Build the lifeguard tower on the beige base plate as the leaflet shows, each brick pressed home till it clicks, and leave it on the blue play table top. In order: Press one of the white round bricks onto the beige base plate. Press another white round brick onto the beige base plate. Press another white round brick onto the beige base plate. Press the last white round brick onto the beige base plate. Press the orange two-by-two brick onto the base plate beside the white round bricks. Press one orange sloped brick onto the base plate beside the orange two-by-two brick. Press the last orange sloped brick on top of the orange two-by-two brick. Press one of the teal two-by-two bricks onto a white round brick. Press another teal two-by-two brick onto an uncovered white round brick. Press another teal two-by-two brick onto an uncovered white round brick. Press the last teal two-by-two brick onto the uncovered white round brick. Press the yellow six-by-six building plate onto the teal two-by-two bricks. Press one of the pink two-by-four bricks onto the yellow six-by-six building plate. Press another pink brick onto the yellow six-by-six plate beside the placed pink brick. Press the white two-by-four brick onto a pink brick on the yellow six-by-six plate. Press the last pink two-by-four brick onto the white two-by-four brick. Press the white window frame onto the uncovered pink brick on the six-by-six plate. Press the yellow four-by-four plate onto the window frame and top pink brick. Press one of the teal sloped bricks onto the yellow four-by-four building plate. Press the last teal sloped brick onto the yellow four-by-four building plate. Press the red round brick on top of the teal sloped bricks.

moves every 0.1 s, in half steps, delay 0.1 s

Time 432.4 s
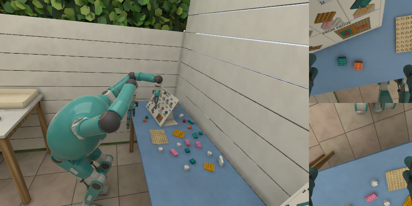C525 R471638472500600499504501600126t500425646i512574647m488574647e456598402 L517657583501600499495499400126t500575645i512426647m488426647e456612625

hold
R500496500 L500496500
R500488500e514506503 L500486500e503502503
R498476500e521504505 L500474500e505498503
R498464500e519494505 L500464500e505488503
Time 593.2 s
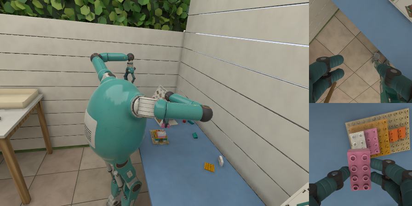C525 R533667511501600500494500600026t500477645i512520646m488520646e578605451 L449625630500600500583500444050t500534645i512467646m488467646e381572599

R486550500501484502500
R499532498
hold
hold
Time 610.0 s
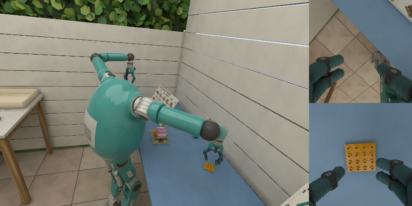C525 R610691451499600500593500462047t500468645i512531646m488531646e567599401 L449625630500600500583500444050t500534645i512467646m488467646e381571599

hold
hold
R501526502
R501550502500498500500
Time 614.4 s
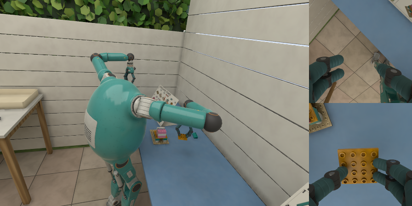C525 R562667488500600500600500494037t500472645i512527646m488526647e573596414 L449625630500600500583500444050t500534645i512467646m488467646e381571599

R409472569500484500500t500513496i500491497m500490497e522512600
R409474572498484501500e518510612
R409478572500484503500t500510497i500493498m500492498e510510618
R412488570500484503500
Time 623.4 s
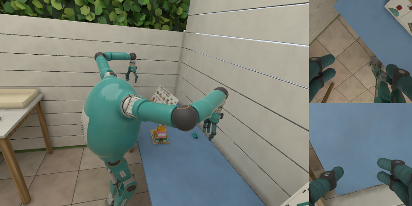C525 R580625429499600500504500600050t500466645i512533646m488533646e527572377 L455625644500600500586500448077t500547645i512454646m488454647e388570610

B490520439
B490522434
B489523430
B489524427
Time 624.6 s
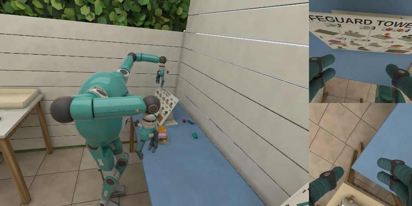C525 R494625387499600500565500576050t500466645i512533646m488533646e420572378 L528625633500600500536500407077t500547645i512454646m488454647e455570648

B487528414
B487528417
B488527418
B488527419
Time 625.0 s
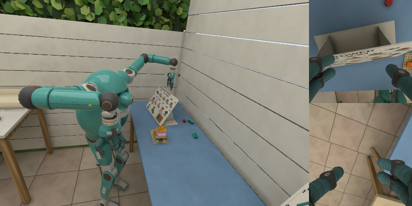C525 R456625387500600500582500557050t500466645i512533646m488533646e382572398 L551625617500600500511500401077t500547645i512454646m488454647e484570650

B488526421
B488525425
B489523429
B490522432
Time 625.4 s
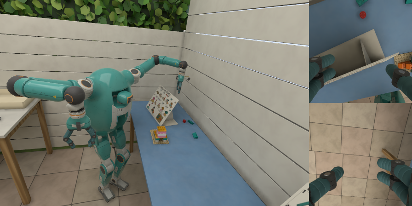C525 R422625396500600500593500536050t500466645i512533646m488533646e353572423 L569625597500600500487500401077t500547645i512454646m488454647e512570644

B490521436
B491520441
B491518445
B492516451
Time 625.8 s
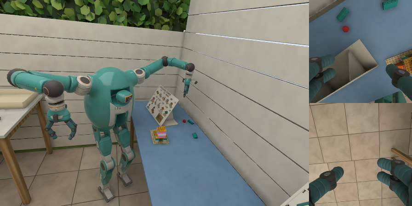C525 R397625409500600501598500518050t500466645i512533646m488533646e335572449 L579625577500600500468500405077t500547645i512454646m488454647e532570635

B493514456
B494512463
B495510469
B496508474
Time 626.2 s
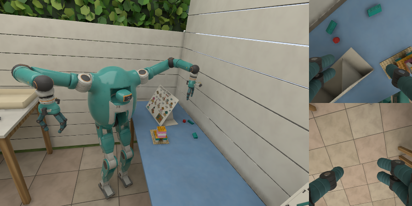C525 R381625420500600501600500504050t500466645i512533646m488533646e325572468 L584625563500600500456500410077t500547645i512454646m488454647e545570627

B496506480
B497504488
B499502494
hold
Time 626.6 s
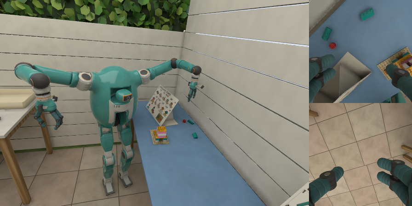C525 R374625426500600501600500498050t500466645i512533646m488533646e321572478 L586625556500600500450500413077t500547645i512454646m488454647e551570622

hold
hold
hold
L509528519500486500500
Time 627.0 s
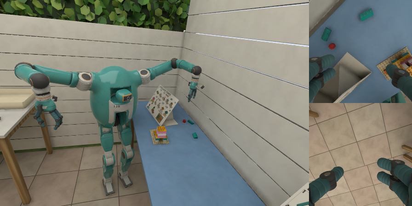C525 R374625426500600501600500498050t500466645i512533646m488533646e321572478 L586625556500600500450500413077t500547645i512454646m488454647e551570622

L522560537500470500500
L530582552500460500500
L535592558500454500500
L536596562500450500500
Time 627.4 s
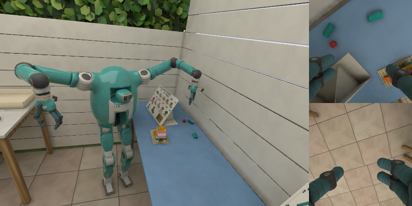C525 R374625426500600501600500498050t500466645i512533646m488533646e321572478 L590636562500600500467500406077t500547645i512454646m488454647e549570625

L536598562500448500500
L536596562499450499500
L535596560499452499500
L536598562501450499500
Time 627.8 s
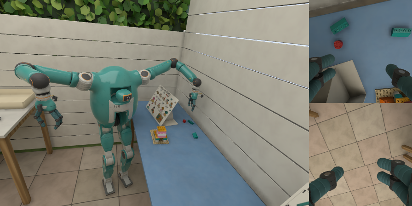C525 R374625426500600501600500498050t500466645i512533646m488533646e321572478 L598657576499600500504500400077t500547645i512454646m488454647e550570625

L536598562501450499500
L534596559500452500500
L530590552500456500500
L520582533501468499500
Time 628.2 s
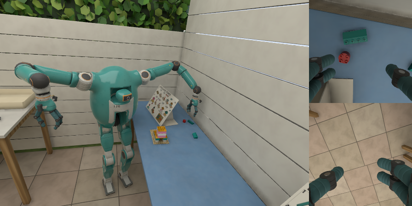C525 R374625426500600501600500498050t500466645i512533646m488533646e321572478 L606678589499600500539500408077t500547645i512454646m488454647e554577621

L509572516501480499500
L501542504500490497500
hold
hold
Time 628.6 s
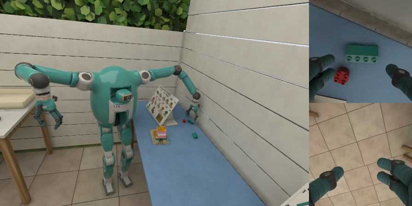C525 R374625426500600501600500498050t500466645i512533646m488533646e321572478 L609693593499600500555500416077t500547645i512454646m488454647e558585617

hold
hold
L507524499500502500500
L511548500
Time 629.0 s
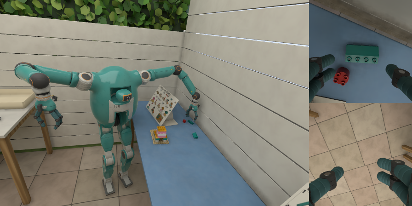C525 R374625426500600501600500498050t500466645i512533646m488533646e321572478 L608692593500600500555500416077t500547645i512454646m488454647e558584617

L510554502e516538474
L504542502t500495500i500505500m500504500
L501522499t500494500m500505500
Li500505500m500505500
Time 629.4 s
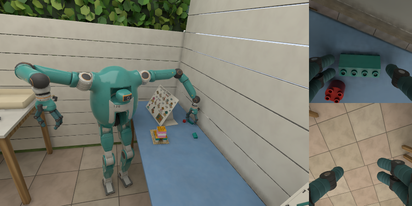C525 R374625426500600501600500498050t500466645i512533646m488533646e321572478 L610702593500600500554500416075t500546645i512454646m488454647e561591613

Lt500495500i500505500m500505500
Lt500495500i500505500m500505500
L500500500t500495500i500505500m500505500
Lt500500501i500505500m500505500
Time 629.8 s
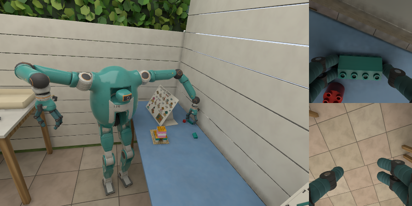C525 R374625426500600501600500498050t500466645i512533646m488533646e321572478 L610703593500600500554500416062t500539645i512461646m488461647e561592613

Lt500493500
Lt500485498i500510499m500510499
Lt500477495i500514498m500514498
L500496500500502500500t500479495
L497468497500506500500t500478495i500517497m500517497
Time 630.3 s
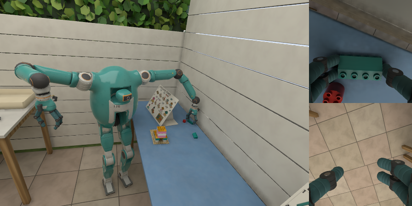C525 R374625426500600501600500498050t500466645i512533646m488533646e321572478 L610703593500600500554500416058t500537645i512462647m488462647e561592613

L493436490500514500500t500479495
L477420467500530500500
L459420442500544503500
L444428426500550503500
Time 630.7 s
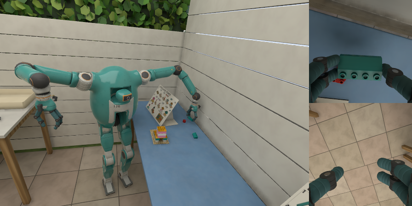C525 R374625426500600501600500498050t500466645i512533646m488533646e321572478 L607690588500600500540500408058t500537645i512462647m488462647e558584617

L436440423500552500500
L427448420500554500500
L424454423499552501500
L420460421499552501500
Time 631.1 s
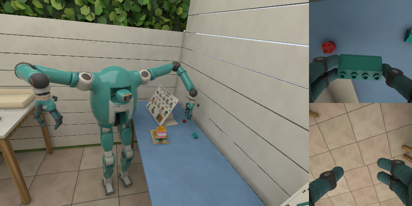C525 R374625426500600501600500498050t500466645i512533646m488533646e321572478 L592677572500600500502500400058t500537645i512462647m488462647e554577620

L417464421499552501500
L417468421501552501500
L419468423501552501500
L416470423499552501500
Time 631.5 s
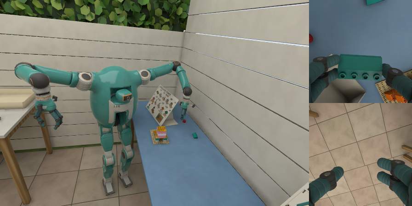C525 R374625426500600501600500498050t500466645i512533646m488533646e321572478 L575669555500600500464501407058t500537645i512462647m488462647e555576619

L414472424499552501500
L414472424499552501500e524516447
L416474423501552501500
L417474421500552500500
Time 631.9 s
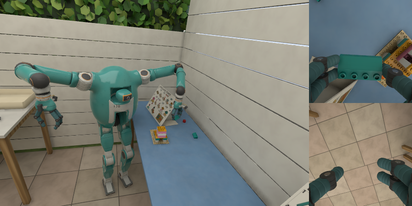C525 R374625426500600501600500498050t500466645i512533646m488533646e321572478 L557663539500600500431500428058t500537645i512462647m488462647e559579611

L416478423499552501500
L416482420499552501500
L420492421501550501500
L433516432500546500500e507528403
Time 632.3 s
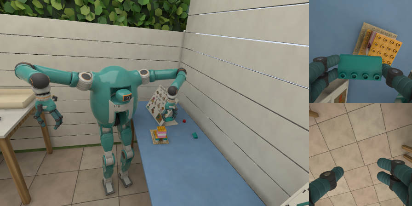C525 R374625426500600501600500498050t500466645i512533646m488533646e321572478 L538659521500600500409500460058t500537645i512462647m488462647e564584593

L451538448499540501500
L474550472499526501500
L490550493
L499532501
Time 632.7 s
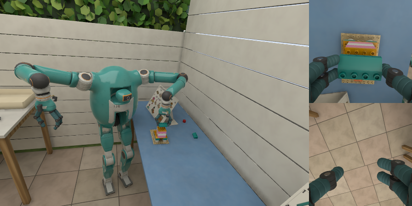C525 R374625426500600501600500498050t500466645i512533646m488533646e321572478 L529667512500600500401500483058t500537645i512462647m488462647e565591576

L501512501500500500500
hold
hold
L499508499t500476493i500520496m500520496
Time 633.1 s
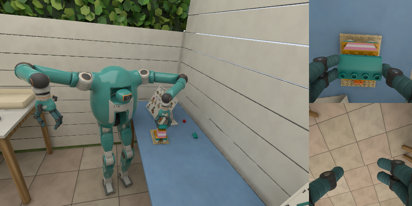C525 R374625426500600501600500498050t500466645i512533646m488533646e321572478 L529670512500600500401500483058t500537645i512462647m488462647e565593575

L500518497503498500500t500471492i500523495m500523495
L500518497t500471491i500524495m500524495
L501510499
L500508500
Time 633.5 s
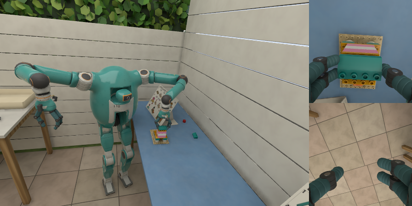C525 R374625426500600501600500498050t500466645i512533646m488533646e321572478 L529672512500600501402500482057t500537645i512462647m488462647e565595574

L499510501
L499514501
L500518503
L498524504
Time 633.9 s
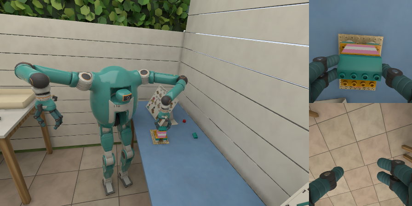C525 R374625427500600501600500498050t500466645i512533646m488533646e321572478 L529674512500600501402500482057t500536645i512462646m488462647e565596574

L500530506
L500528506503500500500
hold
hold
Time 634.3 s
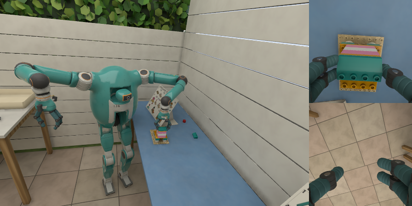C525 R374625427500600501600500498050t500466645i512533646m488533646e321572478 L529675512501600501402501483057t500536644i512462646m488462646e565597574

hold
L500510503501500501500
L500500500500500500500t500478495i500518497m500518497
L500500500t500493499i500506500m500506500
Lt500501500i500499500m500499500
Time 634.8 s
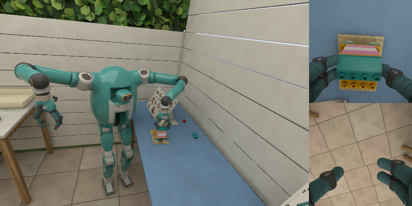C525 R374625426500600501600500498050t500466645i512533646m488533646e321572478 L529675512501600501402501483058t500536644i512462646m488461646e565597574

Lt500502500i500498500m500498500
Lt500503500i500497500m500497500
Lt500503500i500497500m500497500
Lt500509501i500493500m500493500
Li500495500m500495500
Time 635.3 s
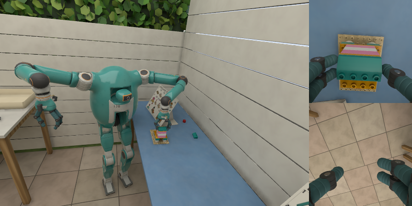C525 R374625426500600501600500498050t500466645i512533646m488533646e321572478 L529675512501600501402501483065t500540644i512458647m488458647e565597574

Li500497500m500497500
hold
L500494500
L500466500500496500500
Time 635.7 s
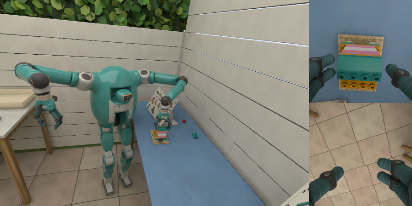C525 R374625426500600501600500498050t500466645i512533646m488533646e321572478 L529675512501600501402501483077t500547645i512454647m488454647e565597574

L508436500500490500500
L542430507500474500500
L580442515500458500500e500454555
L604464525500450500500
